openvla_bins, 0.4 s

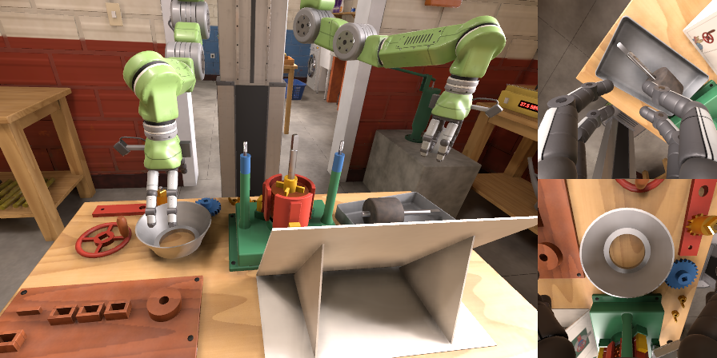R -218 43 609, -6 86 50, -15 -51 85, 126, tips 18 -101 127, 18 102 129, -18 102 129, -18 -102 129. L 427 -71 700, -5 86 50, -67 35 -66, 33, tips 19 25 147, 18 -25 147, -18 -24 147, -18 25 146. Base. Camera 490, 5 -86 -50

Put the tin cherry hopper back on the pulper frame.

126 146 137 129 131 128 255 128 128 128 128 128 128 128 128 128 128 128 128 128 128 128 128 128 128 68 128 128 128 128 128 128 128 128 128 128 128 128 128 128 128
